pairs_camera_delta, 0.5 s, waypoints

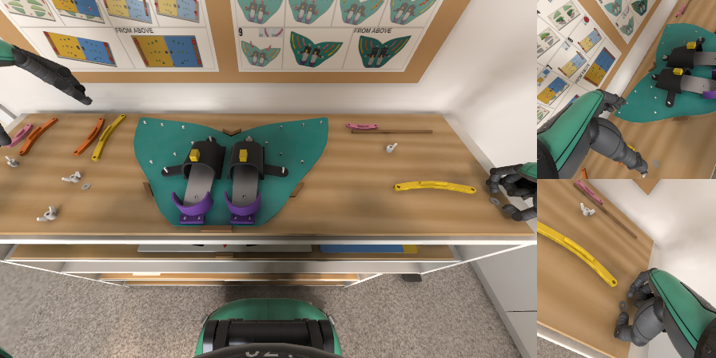R 486 47 418, 0 57 82, 0 -82 57, 16, tips 17 25 106, 17 69 108, 7 43 74, -10 40 66, -21 39 59. L -348 -99 306, 0 57 82, -53 70 -48, 96, tips 15 12 123, 21 -106 124, 4 -106 125, -13 -107 122, -28 -104 102. Base. Head 0 43. Camera 386, 0 -57 -82

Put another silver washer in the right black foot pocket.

R: position x=+0 y=+5 z=+8 grip=+1 thumb thumb_x=+0 thumb_y=+0 thumb_z=+0 index index_x=+0 index_y=+0 index_z=+0 middle middle_x=+0 middle_y=+0 middle_z=+0 little little_x=+0 little_y=+0 little_z=-1 | L: position x=+0 y=+0 z=+0 | head pan=+0.0 tilt=-0.1
